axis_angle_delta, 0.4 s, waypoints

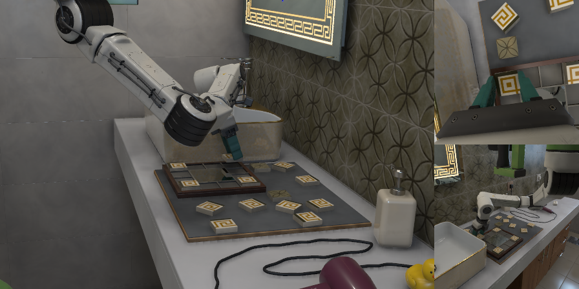R 735 129 868, 35 4 -93, 12 -99 0, 49. Base. Camera 422 -1474 1349, 16 95 -27, 99 -15 3

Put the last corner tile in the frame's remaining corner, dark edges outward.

position: -0.2 0.3 -0.3; rotation: 0.00 0.00 -1.00 0.7; gripper: 3.9
base: 0.0 0.0 0.0
